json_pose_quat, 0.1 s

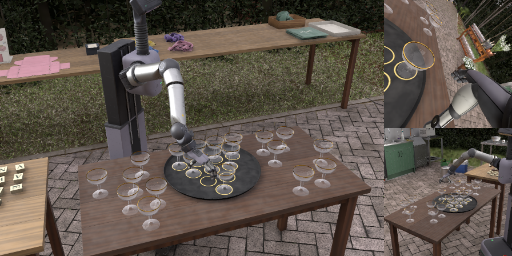R 547 -434 149, 0 0 -100, 99 -15 0, 81, tips 12 -21 97, 18 100 98, 3 101 99, -10 101 96. Base. Camera 1033 -1608 1055, -36 80 -48, 92 40 -3
{"arm": {"position": [0.547, -0.434, 0.149], "rotation": [0.002, -0.757, -0.654, 0.000], "gripper": 0.081, "thumb": [0.012, -0.021, 0.097], "index": [0.018, 0.100, 0.098], "middle": [0.003, 0.101, 0.099], "ring": [-0.010, 0.101, 0.096]}, "base": [0.000, 0.000, 0.000]}

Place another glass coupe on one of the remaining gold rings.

{"arm": {"position": [0.508, -0.497, 0.149], "rotation": [0.003, -0.779, -0.627, 0.000], "thumb": [0.012, -0.021, 0.098], "index": [0.018, 0.100, 0.097], "ring": [-0.010, 0.100, 0.096]}}
